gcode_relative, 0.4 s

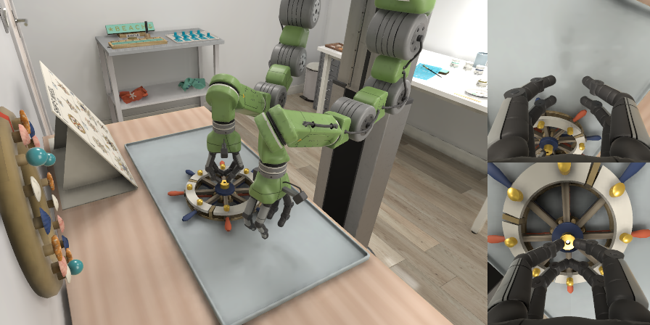R 506 65 63, 0 0 -100, 91 -42 0, 11, tips 18 -13 145, 18 14 145, -18 4 145, -18 -5 145. L 512 301 72, 0 0 -100, 97 26 0, 40, tips 19 28 147, 18 -28 147, -18 -28 146, -18 28 146. Base. Camera 877 795 630, -43 -73 -54, -87 50 3

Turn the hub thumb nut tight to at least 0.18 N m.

T1 G91 G1 X2.6 Y-1.6 Z0.0 A-0.1 B-0.1 C10.4 S26.4
T1 M100 (thumb) -0.4 -36.0 18.3
T1 M100 (index) 0.0 46.3 28.4
T1 M100 (middle) 0.0 54.0 32.2
T1 M100 (ring) 0.0 -53.1 32.2
T2 G91 G1 X0.0 Y0.0 Z0.0 A0.0 B0.0 C0.0 S40.3
